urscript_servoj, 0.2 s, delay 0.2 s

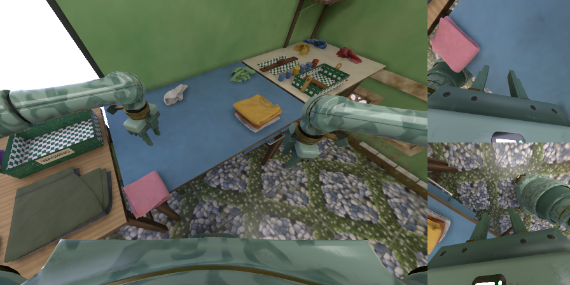R joints 86 61 -94 124 109 -99 8, 383 -257 933, -2 0 -100, -100 7 2, 43. L joints 88 48 -92 104 114 -100 -21, 469 231 939, -1 0 -100, 95 -32 -1, 42. Torso joints 344. Base. Head 0 54. Camera 137 0 1370, 58 0 -81, 0 -100 0
servoj([1.4987, 1.0622, -1.6405, 2.1594, 1.9070, -1.7233, 0.1405]) # right
rq_move(155) # right
servoj([1.5348, 0.8331, -1.6128, 1.8093, 1.9856, -1.7479, -0.3703]) # left
rq_move(158) # left
set_torso([0.344])
set_base([0.000, 0.000, 0.0000])
set_head([0.0008, 0.9489])

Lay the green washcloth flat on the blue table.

servoj([1.4989, 1.0597, -1.6407, 2.1569, 1.9079, -1.7238, 0.1407]) # right
servoj([1.5338, 0.8328, -1.6123, 1.8064, 1.9857, -1.7474, -0.3732]) # left
set_base([0.042, -0.024, -0.0239])
